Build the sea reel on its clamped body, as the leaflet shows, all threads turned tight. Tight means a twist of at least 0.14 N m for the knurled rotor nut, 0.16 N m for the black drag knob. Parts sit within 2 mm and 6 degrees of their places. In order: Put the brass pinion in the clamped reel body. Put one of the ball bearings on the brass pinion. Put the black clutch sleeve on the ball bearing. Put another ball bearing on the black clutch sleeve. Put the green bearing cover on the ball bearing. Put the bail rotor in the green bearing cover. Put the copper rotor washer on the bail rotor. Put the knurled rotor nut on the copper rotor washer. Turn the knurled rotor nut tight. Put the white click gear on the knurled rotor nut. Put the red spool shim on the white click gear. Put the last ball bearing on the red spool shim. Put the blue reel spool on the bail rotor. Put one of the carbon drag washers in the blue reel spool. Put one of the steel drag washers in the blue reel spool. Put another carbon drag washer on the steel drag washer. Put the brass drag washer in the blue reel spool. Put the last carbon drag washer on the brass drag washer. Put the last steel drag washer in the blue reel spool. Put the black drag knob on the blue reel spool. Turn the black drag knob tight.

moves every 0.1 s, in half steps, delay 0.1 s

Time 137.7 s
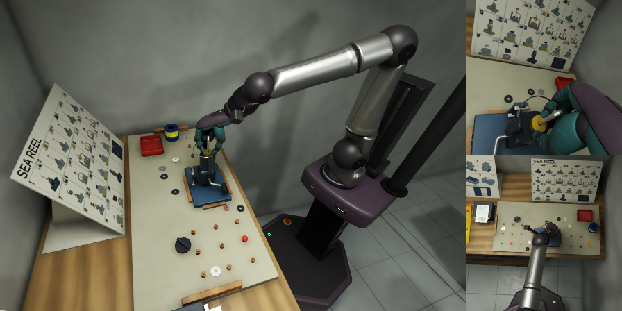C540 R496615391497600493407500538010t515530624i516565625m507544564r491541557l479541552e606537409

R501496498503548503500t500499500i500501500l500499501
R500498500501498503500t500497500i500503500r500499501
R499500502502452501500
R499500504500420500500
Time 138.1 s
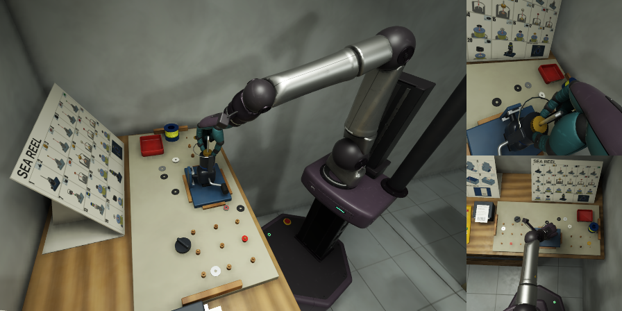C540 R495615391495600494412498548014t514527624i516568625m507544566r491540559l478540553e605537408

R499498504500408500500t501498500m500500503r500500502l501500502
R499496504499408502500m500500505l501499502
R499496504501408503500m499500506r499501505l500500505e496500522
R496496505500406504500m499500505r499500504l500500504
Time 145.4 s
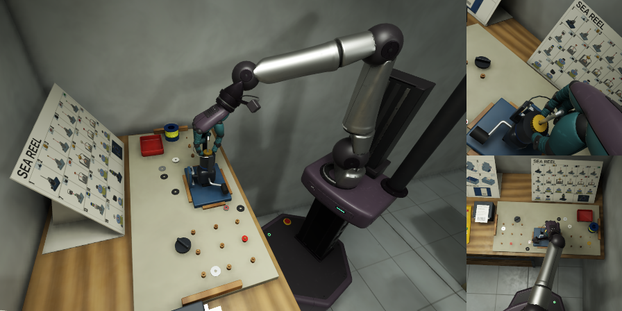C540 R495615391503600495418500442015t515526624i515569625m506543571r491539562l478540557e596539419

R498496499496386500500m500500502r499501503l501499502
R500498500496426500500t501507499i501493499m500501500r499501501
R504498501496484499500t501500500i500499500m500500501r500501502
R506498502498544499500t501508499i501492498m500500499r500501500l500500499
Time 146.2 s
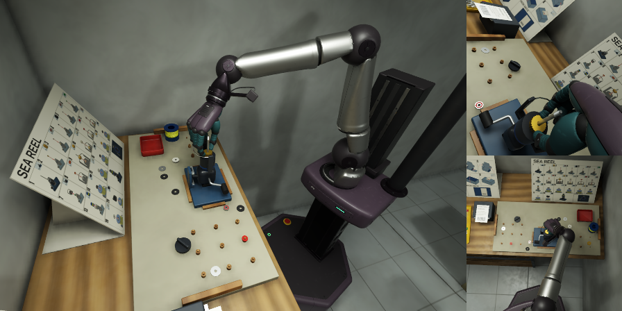C540 R495615391504600494426499433009t514530623i516564625m507544570r490540563l479539556e597539418

R506498500499608502500t504514496i502486496m500500497l500500498
R504498500499600502500t504516495i502484495m500500497r500500497l500500498
R505498498499596502500t504515496m500500497r500501497l500500498e535496466
R503498497499594502500t504516496i503483495m500500497l500501498
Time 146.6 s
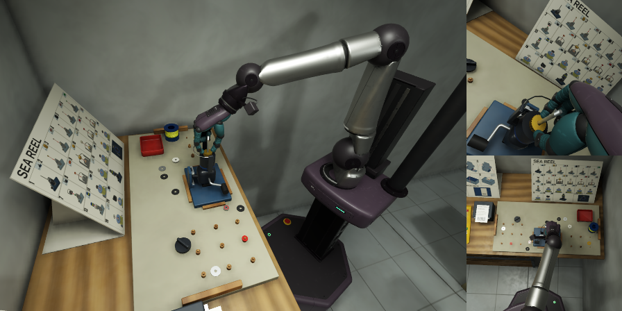C540 R495615392501600493401500485008t514531623i515564624m507544567r490540560l479539554e606537412

R504498495499596502500t504515496i503484495m500500497r500501498
R503498497501602503500t503513496i502486496m500501498l500501499
R501496496503598503500t503509497i501490497
R501496498503574503500t501502499i500497499m500500501
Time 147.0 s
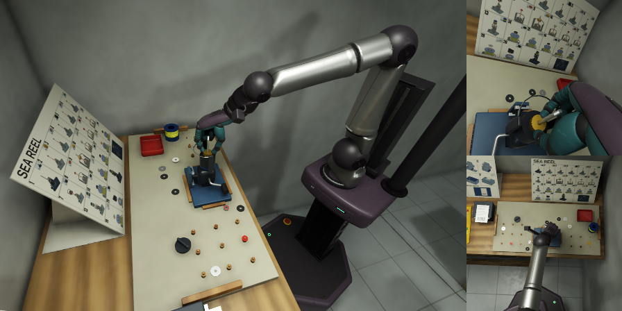C540 R496615392497600493406500534008t514531623i515565625m507544564r490541557l479540552e606537409

R499496497503540503500t500499500i500501500r500500501l500499501
R498498499501488503500t500498500i500502500
R497500501500444500500
R499500504500416500500
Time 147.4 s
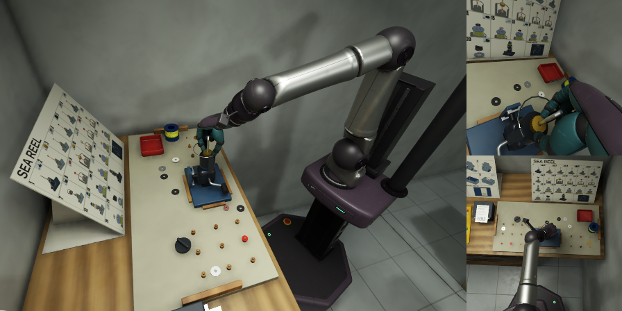C540 R495615391495600495413498550012t512528624i515567625m507544565r490541558l478539553e605537408

R499498504499408502500t502500500
R498496506499408504500t501500500i501500500
R498496506500408504500e494500528
R496496505500406504500
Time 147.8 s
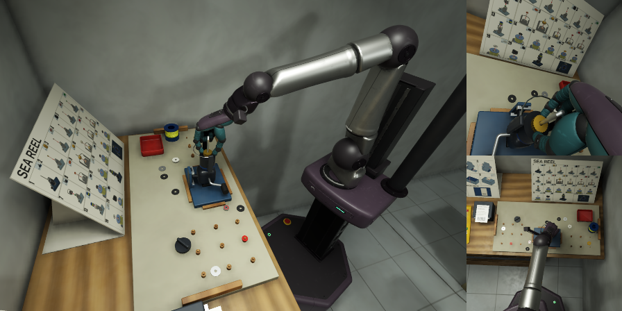C540 R496615391499600493401500511013t514528623i515568625m507544565r490541558l478539553e607537410

R495496502499404504500e462506543
R495496502499392502500
R496496500497382501500
R496496499497372501500
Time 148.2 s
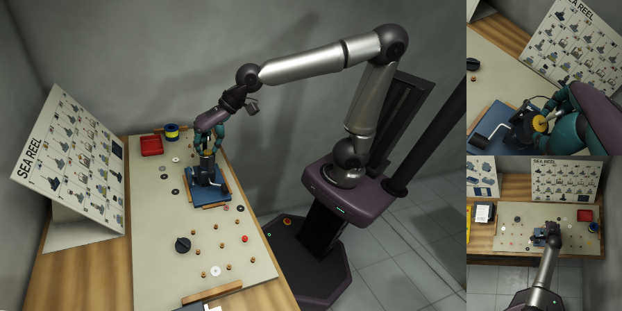C540 R495615391502600494408499462013t514528623i516568625m507544565r490541558l478539553e602538415

R497496497497366501500t501498501i499501500m500499503r500499502l501500502
R498496499497390501500t501501501i499497500m500500510r500499508l501500507
R500498500497430501500t500498501
R504500501498490499500t500499500l500500504
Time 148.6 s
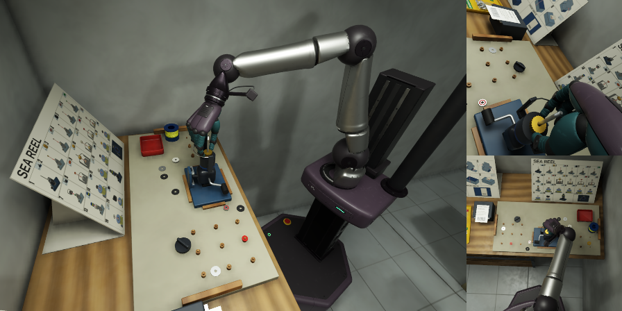C540 R494615391505600496455499411013t515527624i515567625m507543571r491540563l479539557e585543425

R506500502498548499500t501507498i501496499m499500501r500501501
R507500503498594499500t501514497i501490498m500500497r500500497l500500498
R507498503500618500500t502519495i502485495l501500497
R507498503499622502500t503520494i502482494m500500497
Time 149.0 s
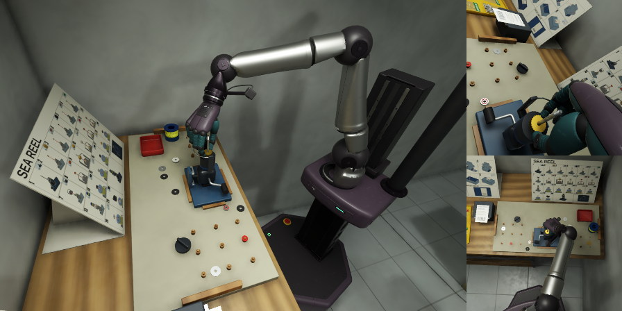C540 R494615391505600494437499423009t514530624i515564625m506544572r491540564l479539559e594540421

R506496500499614502500t504518495i503484495m500500497r500500497l501501497
R506496500499606502500t504513497i502488497m500500497
R505496498499598502500t504510498i502491498m500500497r500500497l500500498
R505498498499594502500t503508498i500493498m500500497r500500497l500500498e534494468
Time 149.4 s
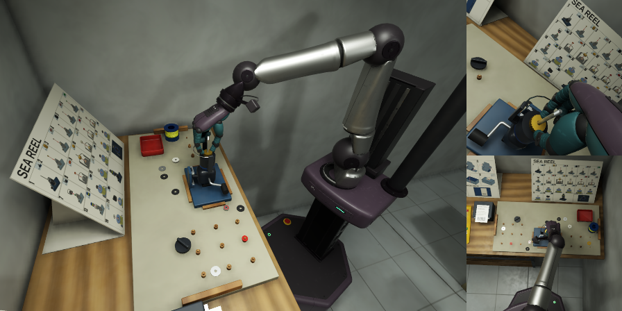C540 R495615392501600493404499473008t514531624i516564625m507544569r491540561l479540555e605537414

R503498497499592502500t503505499i500495499m500500497l500500498
R504498495501594503500t503503499i500497499m500500497r499501498
R501498496501600503500t503502500i501498500m500501499r499502500l500501499
R501496498503598503500t502501500i500498500r500501500l500501500e476504469
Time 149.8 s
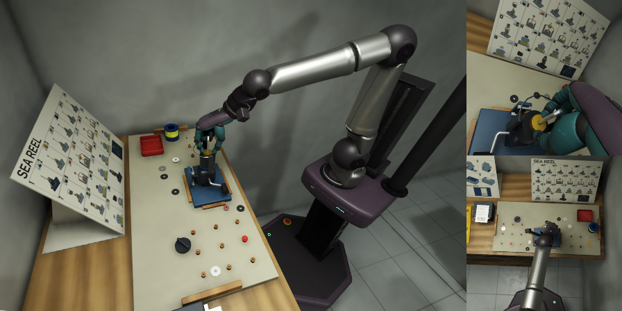C540 R496615392499600493401500515009t514531624i515566625m507544566r491540559l479540553e607537411

R499496497502574505500t500501500i500499500m500500501r500500501l500500501
R498496499503538503500t500499500i500501500r501499500l500499500
R497498501501488503500t500497500i500503500
R497500501500444500500
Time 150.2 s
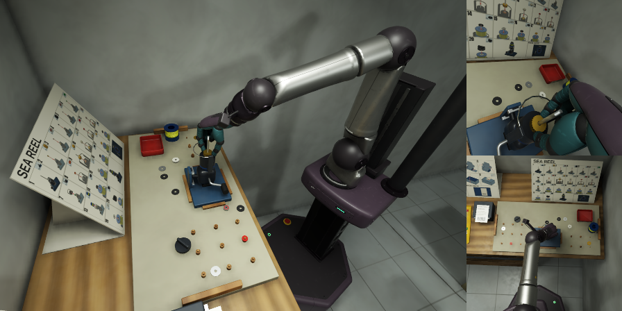C540 R496615391495600495416498554012t512529624i515567626m507544566r491540559l478540553e604537407

R499500504500418500500i500501500
R499498504500408500500
R498496506501408503500t501498500m500499504r499500503l500500502e506500528
R496496505500408504500m500500506r499500504
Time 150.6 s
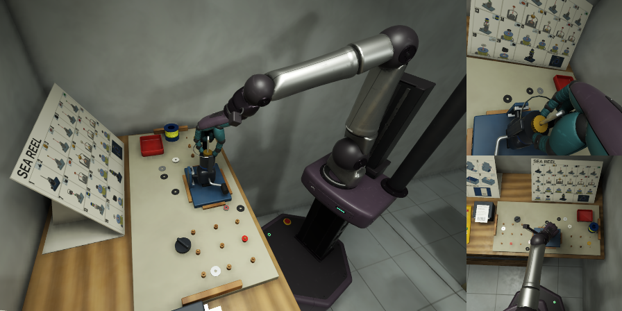C540 R496615391499600493401500517014t513527624i515569626m507544566r491540559l478540553e607537410

R496496505499406504500t501498500r499499503l500501504e478504541
R495494502499402504500t501499500m499500504r500500502l500500503
R495496502499394504500m499500502r500500502l500500503
R496494500497382501500m500500502r500500502
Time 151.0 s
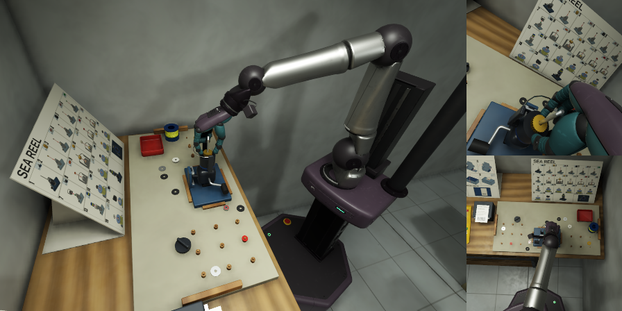C540 R495615392501600494403499475016t514525624i515569626m507544572r490540562l478540557e604538414

R496496499497372501500r500500502
R497496497496366500500t500501500i499498500r500500502l501499502e387540576
R499498497496388500500t500503499i500496499
Rt501510498i501490498m500500499r500501499l501500499
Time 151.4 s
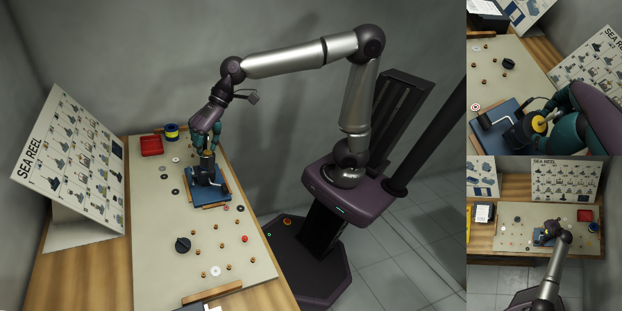C540 R495615391504600496437499422016t515525624i515568626m507543574r490540565l478540559e592541423

R503498503497490501500t501504499i501496499m499500500r500501500l500501500
R506498502498550499500t501510498i501490497m500500498r500501498l500500498
R507498503500594500500t501516495i502483494m500500497r500500497l500500497
R507498503500620500500t502518494i503481493l501500497
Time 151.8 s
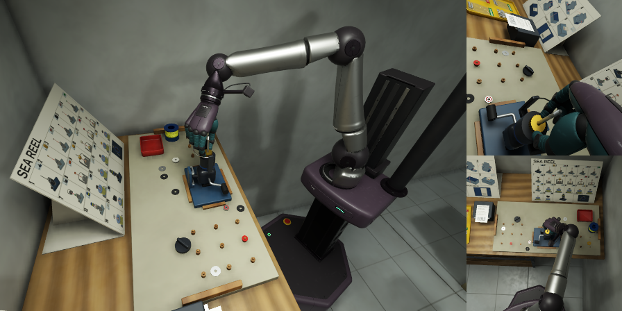C540 R494615391505600495449498414010t515529624i515564625m506543572r490541564l479539558e590541424

R507498503500624500500t503518495m500500497r500500497l501501498
R508496501499616502500t504516495i503482494m500500497r500500497l501501498
R506496500499604502500t504515496i502484495m500500497l500500498
R507498498499598502500t504513497i502485496m500500497r500500497l500500498
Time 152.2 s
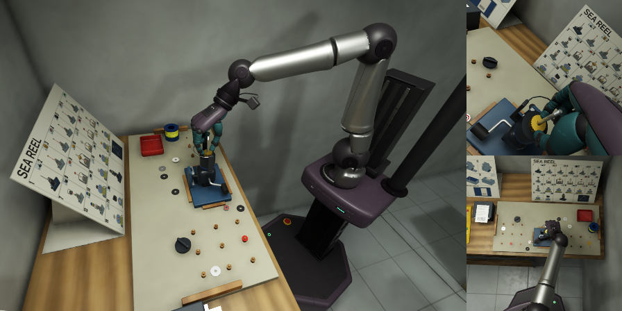C540 R495615392502600493408499461008t514531623i515563624m507544568r490540560l479540555e603538415

R505498498499594502500t503511497i502487496m500500497l500500498e533496464
R505498498499592502500t503509498i502489497m500500497r500501498l500501498
R503498497501596503500t503507498i502491497m500500497r499501498
R503496497501602503500t503505499i501493498m500501498l500501499
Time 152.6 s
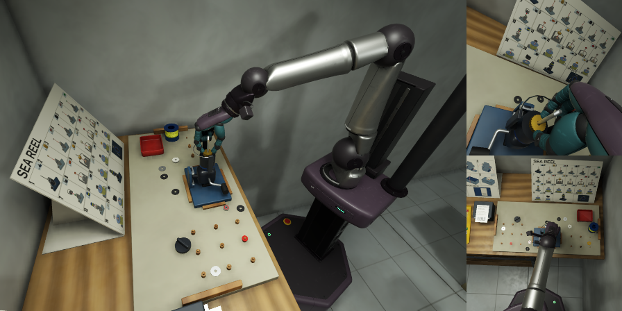C540 R495615392499600493400500508009t514530624i515564625m507544565r491541558l479541552e607537411

R501496496501598503500t502503499i501495499
R499496497502574505500t500501500i500498500m500500501r501500500
R499496497503546503500t500499500i500501500r501500501l500499501
Rt501498500i500503500
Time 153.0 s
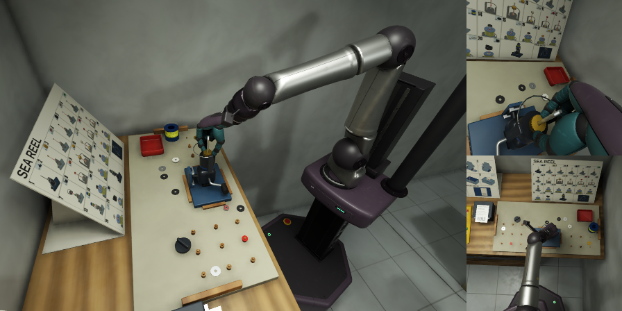C540 R496615392495600494415499552011t513529624i515565625m507544564r490541557l478541552e604538408

Ri500502500
hold
hold
hold
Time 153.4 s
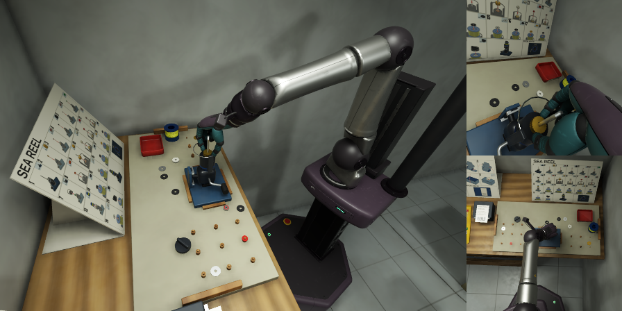C540 R495615391494600496418498558014t514527624i515567625m507544564r491541558l478540553e603538408

R501500503500470500500
R501500503498438499500
R500500504498412499500
R500500504499406502500
